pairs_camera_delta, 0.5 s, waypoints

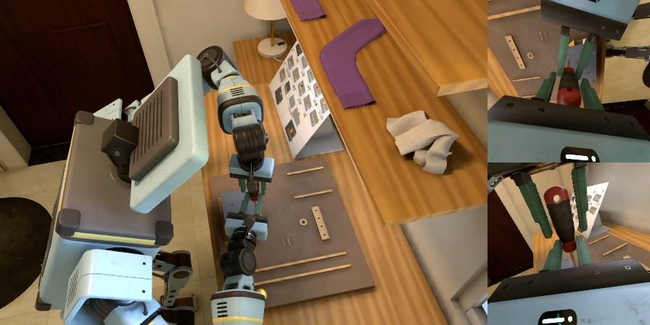R 28 101 1146, 20 -74 64, 98 11 -18, 26. L 28 74 1125, 7 61 79, -98 -12 18, 48. Base. Camera 1152, -7 -63 -78

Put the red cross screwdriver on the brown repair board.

R: position x=-1 y=+0 z=+0 rotation rx=-0.1 ry=-0.1 rz=+0.1 grip=-12 | L: position x=-2 y=-53 z=-26 rotation rx=+0.0 ry=+0.1 rz=-0.1 | base forward=+0 left=+0 turn_left=+0.0
